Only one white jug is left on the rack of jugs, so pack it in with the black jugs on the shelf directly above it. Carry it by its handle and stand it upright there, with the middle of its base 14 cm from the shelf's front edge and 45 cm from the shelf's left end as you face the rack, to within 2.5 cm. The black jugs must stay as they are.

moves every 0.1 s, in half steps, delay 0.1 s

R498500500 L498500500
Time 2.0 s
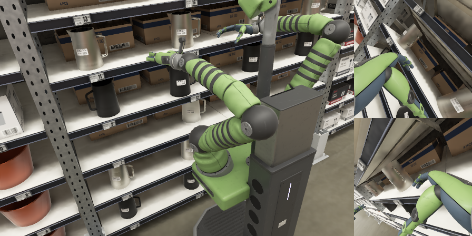C531 R560593612420536452444486582118t515472641i523610644m506610644e662576535 L479589545503518598600497497118t515527641i523390644m506390644e552603411

Rt508505502i500504499m500501500
Rt539529504i501518494m500510500
Rt569568490i502530487m499534495
Rt564602465i503544473m498543490
Rt519614445m498547478
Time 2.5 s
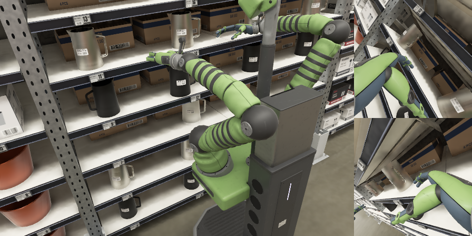C531 R560594612420536451444486582111t556500644i524628638m506624644e662576535 L479589545503518598600497497118t515527641i523390644m506390644e552603411

Rt480586453
Rt477541477i501505494m500513489
Ri500498501m500501499
Rt498501501i498474515m500484511
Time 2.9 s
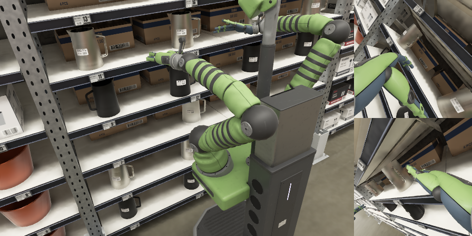C531 R560594612420536451444486582034t573616587i527660615m504670623e662576535 L479589545503518598600497497118t515527641i523390644m506390644e552603411

Rt500498502i496443517m500453519
Rt501496503i496433504m500430510
Rt501496503i498448491m500439498
Rt501498502m500461488
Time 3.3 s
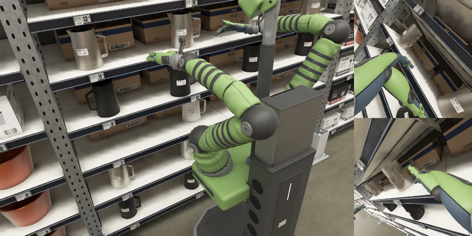C531 R560594612420536451444486582000t573614590i522595629m504609640e662576535 L479589545503518598600497497118t515527641i523390644m506390644e552603411

hold
hold
R500500498i500498499m500496498
R506500487498496498500i499481487m501478487
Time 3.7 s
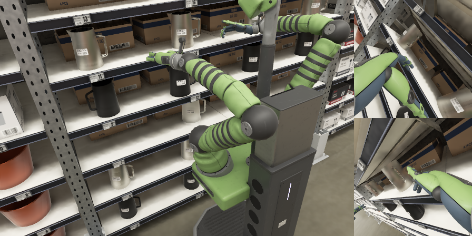C531 R560594612420536451444486582000t573612591i522580622m504584629e662576535 L479589545503518598600497497118t515527641i523390644m506390644e552603411

R512504472498494498500i499478483m501475482
R527514451493488495500i500495496m500494496
R538530433486486490500t498501500i500496497m500496496
R547558426477488483500t497501500i500496496m500495495
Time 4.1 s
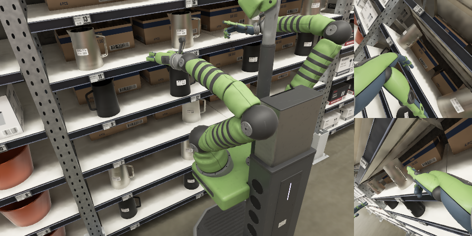C531 R562594608422536449442488580000t573612591i521561608m505562615e664576533 L479589545503518598600497497118t515527641i523390644m506390644e552603411

R551584427472492476500t496502499i500494495m500493494
R547606442469498469500t496502499i500494494m500493494
R542620459468504465500t495502499i500495495m500495494
R536628474468508463500t495502499
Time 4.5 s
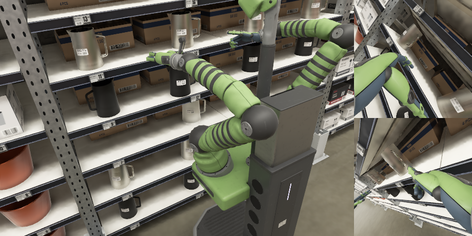C531 R571608595429537439438509578000t569615590i522556604m505557610e666578524 L479588545503518598600497497118t515527641i523390644m506390644e552603411

R532634483467512461500t495502499i500497497m500497497
R529636489469514460500t496502499i500498497m500498497
R523638492473514458500t509496502m500499498
R522640497475514457500
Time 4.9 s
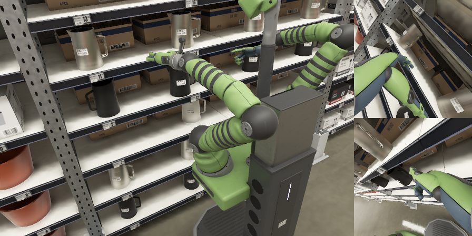C531 R576627592433539437446532578000t563617589i522552600m505553605e664577523 L479588545503518598600497497118t515527641i523390644m506390644e552603411

R518642497477514457500
R516642499479514457500
R512642500481512456500
R504642501483510458500
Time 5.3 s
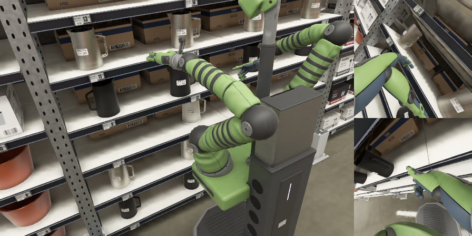C531 R579650592438545436462554575000t573612592i522552598m505552604e659574528 L479588545503518598600497497118t515527641i523390644m506390644e552603411

R498644502487508457500
R491644506491506459500
R483642511496504460500
R476636514500502462500
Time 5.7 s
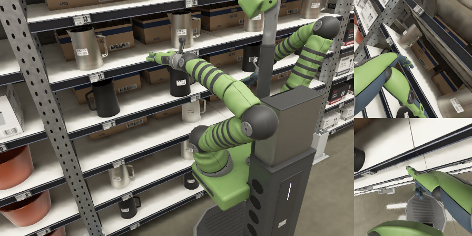C531 R580674592446553435480567571000t573612592i522552598m505552604e653572542 L479589545503518598600497497118t515527641i523390644m506390644e552603411

R469628519503500465500
R465616522507500470500
R463602522510498474500
R463586524513498480500
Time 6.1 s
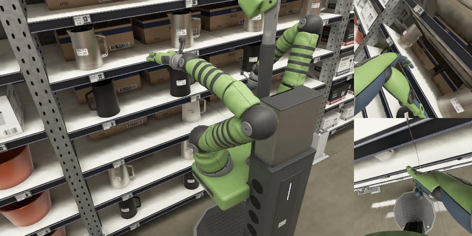C531 R577695595457563435494570571000t573612592i522552598m505552604e644573563 L479589545503518598600497497118t515527641i523390644m506390644e552603411

R463576524515498481500
R463568524516498485500
R463562524518498487500
R464554526521500491500
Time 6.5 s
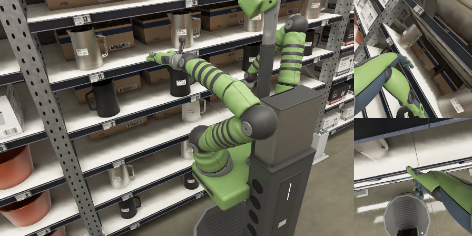C531 R572709599465571439500565576000t573612592i522552598m505552604e635576577 L479589545503518598600497497118t515527641i523390644m506390644e552603411

R464548526521500493500
R466540526521502495500
R466536526522502499500
R464532526524504500500
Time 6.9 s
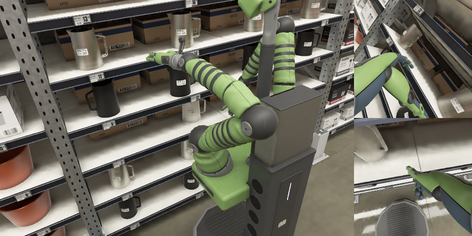C531 R566718604469579447503557582000t573612592i522552598m505552604e622578583 L479589545503518598600497497118t515527641i523390644m506390644e552603411

R462530528527506504500
R460526531527510506500
R459524533530512509500
R459520535530514511500
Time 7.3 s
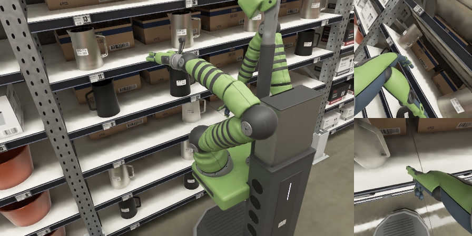C531 R560724609466585459505545589000t574612592i522552598m505552604e604578582 L479589545503518598600497497118t515527641i523390644m506390644e552603411

R457518537530516513500
R460516539529518516500e385530478
R460514539529520518500e392536483
R462512539530522522500e401542488
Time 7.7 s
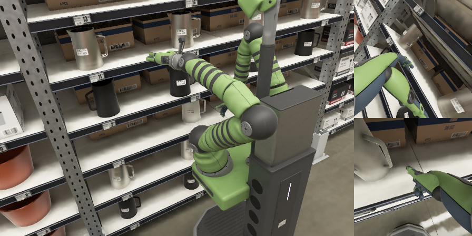C531 R552727616458587476510531595000t574612592i522552598m505552604e586581578 L479589545503518598600497497118t515527641i523390644m506390644e552603411

R466508538530524524500e410544494
R468506540528524524500e417548499
R472504539528524526500e423550502
R474502539528524526500e430554507
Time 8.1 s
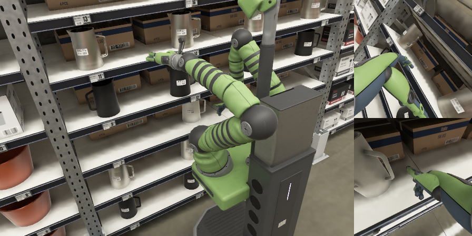C531 R546729623446584496519517597000t574612592i522552598m505552604e571588577 L479589545503518598600497497118t515527641i523390644m506390644e552603411

R478500538529526528500e437556512
R484496539527526530500e444556517
R486494537527524532500
R490490536526522534500
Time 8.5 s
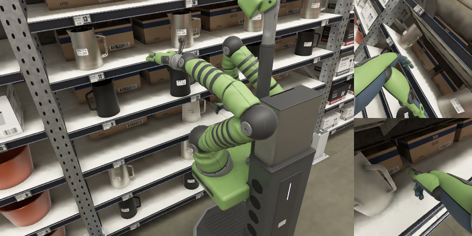C531 R541728631435574516530506595000t574612592i522552598m505552604e560596578 L479589545503518598600497497118t515527641i523390644m506390644e552603411

R493486533526520536500
R497484531524518539500
R498482529525516541500
R500478526523512541500e483562543
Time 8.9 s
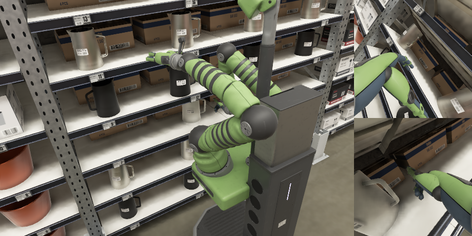C531 R539725637425557534541500591000t574612592i522552598m505552604e554605584 L479589545503518598600497497118t515527641i523390644m506390644e552603411

R502474524523506543500e487560545
R503470520521500545500e493558548
R503466516519492546500
R502462512517484544500
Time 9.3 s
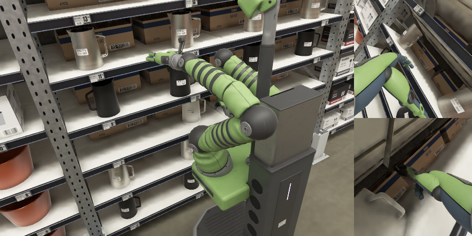C531 R538719642415530543545499589000t574612592i522552598m505552604e552617593 L479589545503518598600497497118t515527641i523390644m506390644e552603411

R501458508517478542500
R502460502514476536500
R502466498511476531500
R501476496505482519500
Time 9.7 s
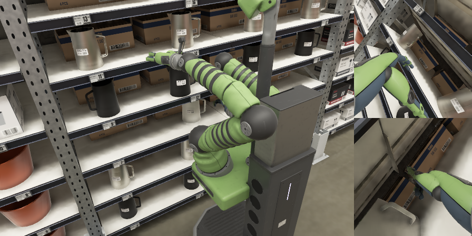C531 R538713643407509536537500593000t574612592i522552598m505552604e554622598 L479589545503518598600497497118t515527641i523390644m506390644e552603411

hold
hold
hold
hold
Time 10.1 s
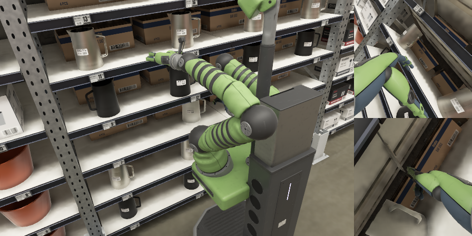C531 R538709643404500529529500596000t574612592i522552598m505552604e556624601 L479589545503518598600497497118t515527641i523390644m506390644e552603411

R486498504502498500500
R469498509e490496487
R444496517500494500500e487490480
R427496522500494500500e482486475
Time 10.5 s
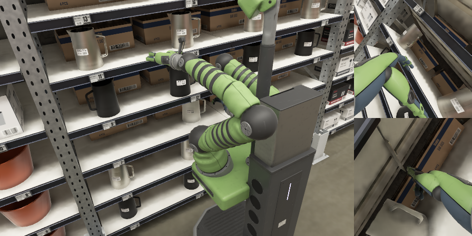C531 R535709643404500528528500596000t574612592i522552598m505552604e555624600 L479589545503518598600497497118t515527641i523390644m506390644e552603411

R413494526500492500500e484486474
R411494524500492500500e484488474
R420494507e483488472
R437494484500496500500e481490473
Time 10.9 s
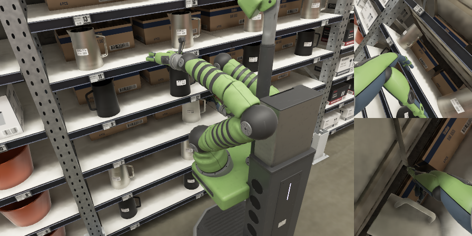C531 R522709647403500524524500597000t574612592i522552598m505552604e552622597 L479589545503518598600497497118t515527641i523390644m506390644e552603411

R456494466e483490472
R472494462e486492476
R485496470
hold
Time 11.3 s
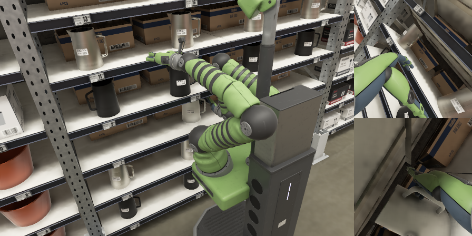C531 R514708642403500523523500597000t574612592i522552598m505552604e549620592 L479589545503518598600497497118t515527641i523390644m506390644e552603411

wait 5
R504498499
hold
hold
hold
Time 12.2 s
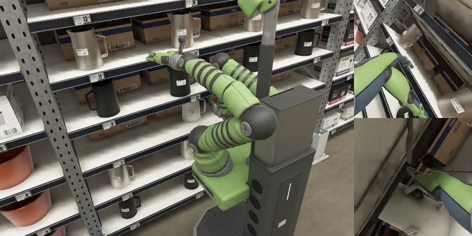C531 R514708641403500523523500597000t574612592i522552598m505552604e549620591 L479589545503518598600497497118t515527641i523390644m506390644e552603411

R500498500i500497492m500496492
R500498500500498500500i500494486m500492485
R498498500i500493486m500492485
Ri500493486m500493484
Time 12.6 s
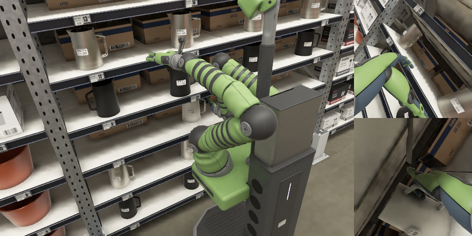C531 R514708641403500522522500597000t574612592i522547588m505547593e549620591 L479589545503518598600497497118t515527641i523390644m506390644e552603411

R498498500i500495489m500495487
R498496500t499500500i500501500m500501500
Rt498501499i500500499m500500499
R498496500t498501499i500500499m500500499
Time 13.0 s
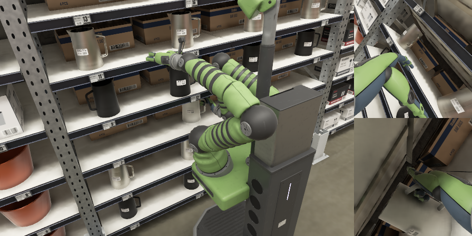C531 R513708641402500522522500598000t573612592i521543579m505542582e549619591 L479589545503518598600497497118t515527641i523390644m506390644e552603411

Rt496502499i500500498m500500497
Rt494502499i500500497m500500497
R498498500t494503499i500500497m500500497
Rt494503499i500500496m500500496
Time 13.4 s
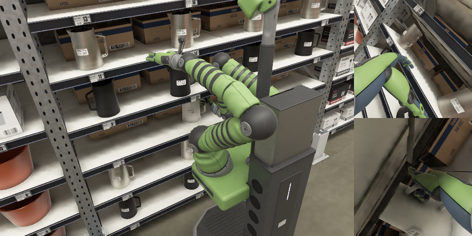C531 R513707642402500522522500598000t567615590i522543576m505542579e550619591 L479589545503518598600497497118t515527641i523390644m506390644e552603411

R498498502t495502499i501500496m500500496
Ri501500496m500500496
R498496502i500500496m500500496
Rt499500500i500501496m500500496
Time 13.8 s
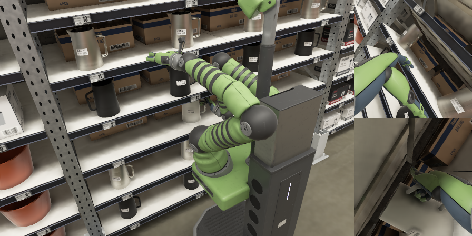C531 R512707642402500522522500598000t561617589i522543570m505542573e550619591 L479589545503518598600497497118t515527641i523390644m506390644e552603411

Ri500501496m500501496
R500498500i500501497m500501496
R498498500i500501497m500501496
Ri500501497m500501496
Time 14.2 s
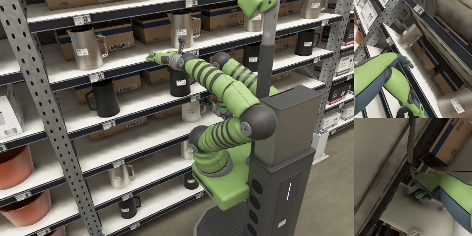C531 R512707642402500522522500598000t561617589i522543567m505543569e550619591 L479589545503518598600497497118t515527641i523390644m506390644e552603411

Ri500501497m500501496
Ri500501496m500501496
Rm500501496
Ri501501496m500501496
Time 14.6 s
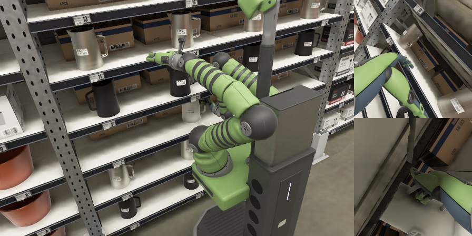C531 R512707642402500522522500598000t561617589i522542564m505542566e550619591 L479589545503518598600497497118t515527641i523390644m506390644e552603411

Rm500501496
Ri501501496m500501496
Rt510493506i500500498m500500497
Ri500500498
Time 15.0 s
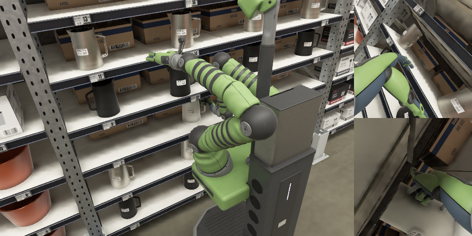C531 R512707642402500522522500598000t563616590i523541561m505540563e550619591 L479589545503518598600497497118t515527641i523390644m506390644e552603411

Rt508494506
Rt501496505
Rt499498504
Rt498498504
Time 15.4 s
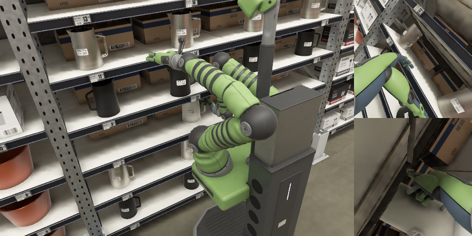C531 R512707642402500522522500598000t570609597i523540561m505539563e550619591 L479589545503518598600497497118t515527641i523390644m506390644e552603411

Rt496499503
Rt495500502
Rt496499503
Rt495500502
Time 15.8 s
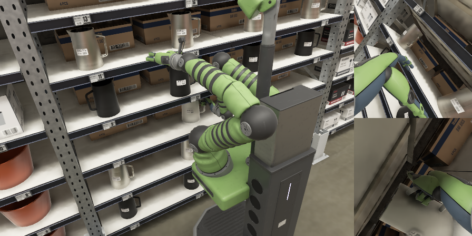C531 R512707642402500522522500598000t565607602i523540561m505539563e550619591 L479589545503518598600497497118t515527641i523390644m506390644e552603411

Rt494501501
Rt494501501
Rt494501501
Rt495501501
Rt496501502
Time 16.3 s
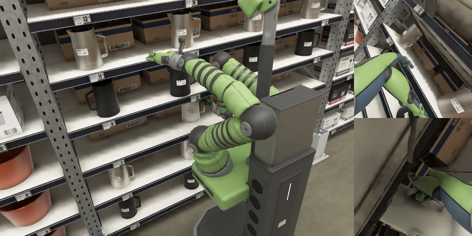C531 R512706642402501522522500598000t559608604i523540561m505539563e550618591 L479589545503518598600497497118t515527641i523390644m506390644e552603411

R498502498t496500502
Rt497499503
Rt497499503
Rt497499503
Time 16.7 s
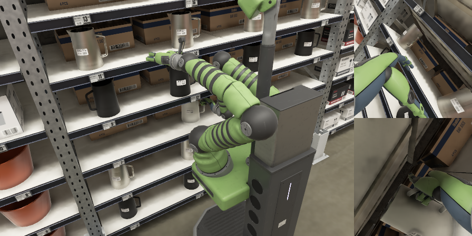C531 R512706642402502522522499598000t557606607i522540561m505539563e550617590 L479589545503518598600497497118t515527641i523390644m506390644e552603411

R500502500t496499502
Rt495501500
R498498498
R498494498
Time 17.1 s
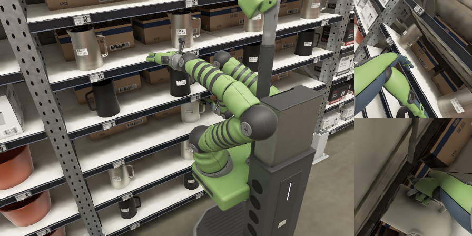C531 R512706642402502522522499598000t556604610i522540562m505539563e550617590 L479589545503518598600497497118t515527641i523390644m506390644e552603411

R499488496500500502500
R503482493500500500500
R508476487500500498500
R511476482499500496500
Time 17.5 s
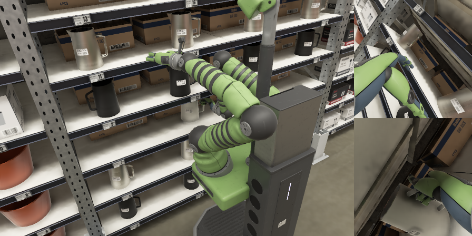C531 R512705642402502522522500598000t555604610i522540562m505539563e551616589 L479589545503518598600497497118t515527641i523390644m506390644e552603411

R510482484t498500500
hold
hold
R502496498502500502500
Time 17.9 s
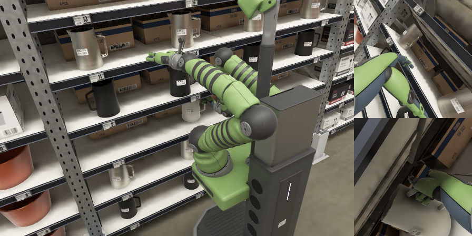C531 R513702640403505522522500598000t554604609i522540562m505539563e552612588 L479589545503518598600497497118t515527641i523390644m506390644e552603411

hold
hold
hold
R494498489e490500489
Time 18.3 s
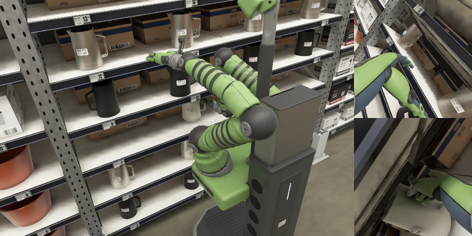C531 R513702639403504522522499598000t555604609i522540562m505539563e552612588 L479589545503518598600497497118t515527641i523390644m506390644e552603411

R488496474498500502500e487496482
R476496449494498503500e485488470
R468494428490498504500e488480463
R458492403486496504500e488474453
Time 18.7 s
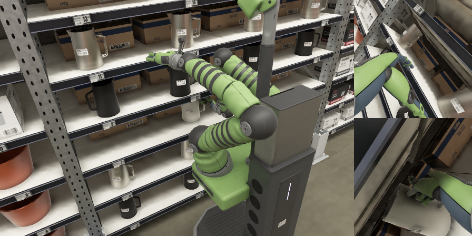C531 R512702636402504522522500598000t555604609i522540562m505539563e551611585 L479589545503518598600497497118t515527641i523390644m506390644e552603411

R453492386483496505500e485472446
R452492374486494504500e480476438
R453494368490494504500e473484433
R455494368496492503500e469492430
